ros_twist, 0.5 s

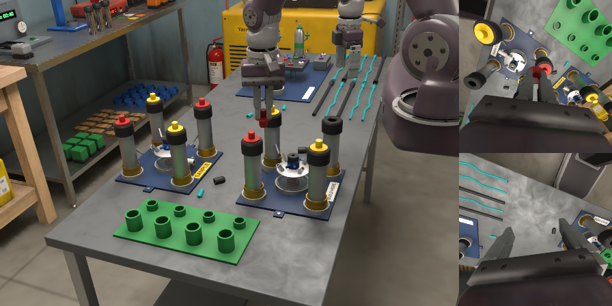R 287 -375 231, 0 0 -100, -49 87 0, 92. L 412 35 253, 1 1 -100, 93 37 1, 14. Base. Camera 99 947 681, 36 -80 -48, -92 -38 -6

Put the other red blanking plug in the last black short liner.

right_twist: {linear: {x: 0.000, y: -0.001, z: 0.000}, angular: {x: 0.00, y: 0.00, z: 0.00}}
right_gripper: {position: 0.092}
left_twist: {linear: {x: -0.149, y: -0.182, z: 0.002}, angular: {x: 0.00, y: 0.00, z: 0.00}}
left_gripper: {position: 0.008}
cmd_vel: {linear: {x: 0.000, y: 0.000}, angular: {z: 0.000}}
